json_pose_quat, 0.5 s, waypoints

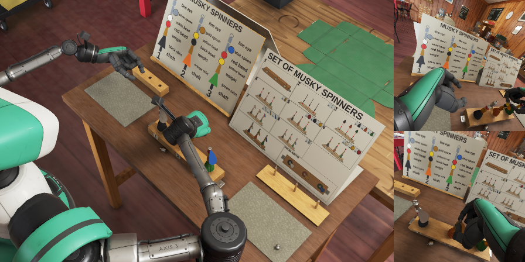R 528 5 128, 1 38 -93, 100 -2 1, 2, tips 18 34 106, 18 57 108, 7 43 74, -10 40 66, -22 39 60. L 541 257 178, 12 -86 -50, -99 -13 0, 14, tips 15 -27 124, 15 -68 126, 6 -43 74, -10 -40 66, -21 -39 60. Base. Camera -10 -590 1181, 42 43 -80, 72 -69 1
{"right": {"position": [0.528, 0.005, 0.128], "rotation": [0.132, -0.699, -0.689, -0.138], "gripper": 0.002, "thumb": [0.018, 0.034, 0.106], "index": [0.018, 0.057, 0.108], "middle": [0.007, 0.043, 0.074], "ring": [-0.010, 0.040, 0.066], "little": [-0.022, 0.039, 0.060]}, "left": {"position": [0.541, 0.257, 0.178], "rotation": [0.329, 0.652, -0.570, 0.376], "gripper": 0.014, "thumb": [0.015, -0.027, 0.124], "index": [0.015, -0.068, 0.126], "middle": [0.006, -0.043, 0.074], "ring": [-0.010, -0.040, 0.066], "little": [-0.021, -0.039, 0.060]}, "base": [0.000, 0.000, 0.000]}

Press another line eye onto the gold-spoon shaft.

{"right": {"position": [0.529, 0.005, 0.128], "gripper": 0.000, "thumb": [0.019, 0.038, 0.104], "index": [0.020, 0.052, 0.106], "middle": [0.007, 0.043, 0.071], "ring": [-0.010, 0.040, 0.063], "little": [-0.021, 0.040, 0.057]}, "left": {"position": [0.542, 0.257, 0.178], "thumb": [0.015, -0.026, 0.124], "index": [0.015, -0.067, 0.126], "little": [-0.021, -0.039, 0.059]}}
